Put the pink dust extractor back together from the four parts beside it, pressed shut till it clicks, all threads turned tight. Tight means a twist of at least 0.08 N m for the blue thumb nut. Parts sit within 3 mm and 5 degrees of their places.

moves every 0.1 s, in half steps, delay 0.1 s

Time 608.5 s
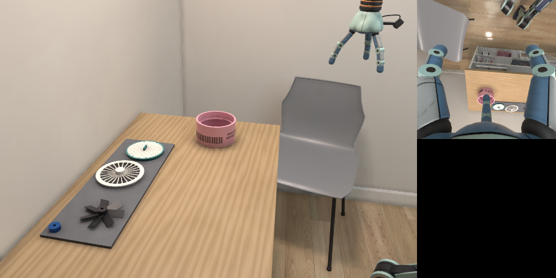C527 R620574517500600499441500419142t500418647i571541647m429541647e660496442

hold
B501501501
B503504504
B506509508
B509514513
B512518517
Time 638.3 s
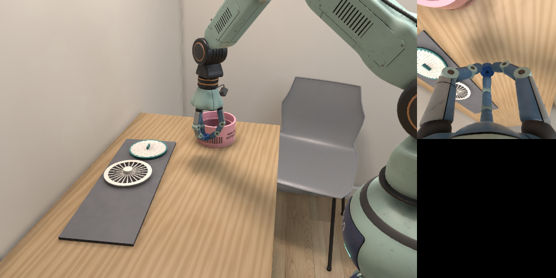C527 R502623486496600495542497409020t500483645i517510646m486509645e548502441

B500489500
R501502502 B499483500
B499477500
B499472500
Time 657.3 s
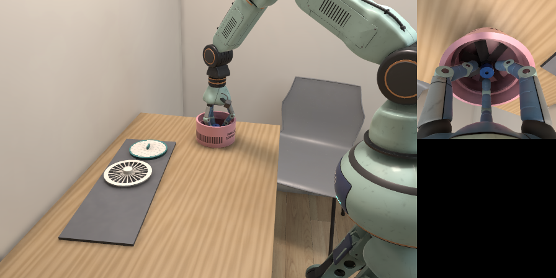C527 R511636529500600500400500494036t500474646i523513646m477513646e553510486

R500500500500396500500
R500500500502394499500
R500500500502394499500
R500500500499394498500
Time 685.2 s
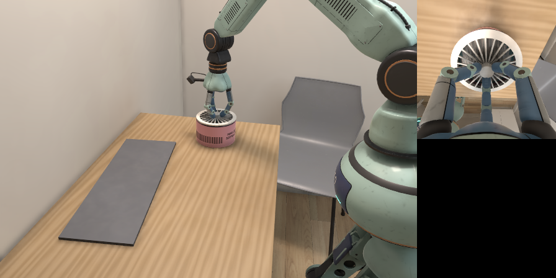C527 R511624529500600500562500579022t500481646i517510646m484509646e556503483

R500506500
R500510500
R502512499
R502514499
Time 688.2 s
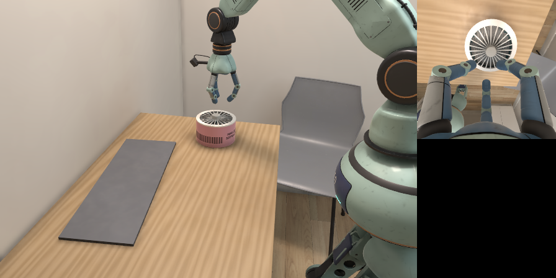C527 R516606525500600500562500579043t500470646i526515646m474514646e563489475

R511480488
R504492494
hold
hold
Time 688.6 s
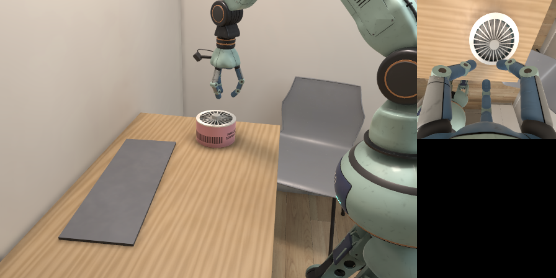C527 R517603523500600500562500579043t500470646i526515647m474514646e565487473

hold
R500500500
hold
hold
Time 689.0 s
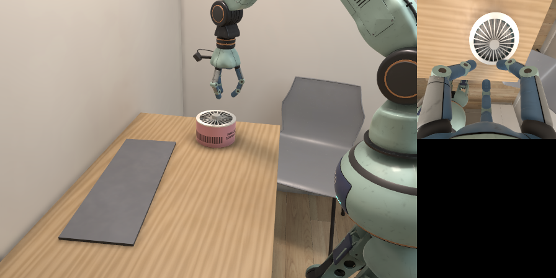C527 R517603523500600500562500579043t500470646i526515647m474514646e565487473

hold
hold
hold
hold
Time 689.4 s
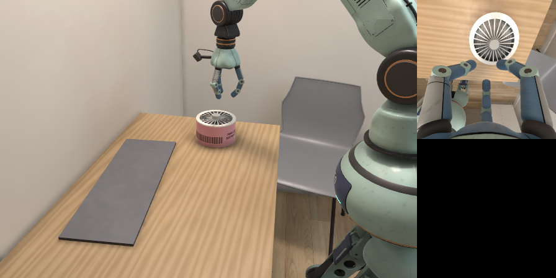C527 R517603523500600500562500579043t500470646i526515647m474514646e565487473

done
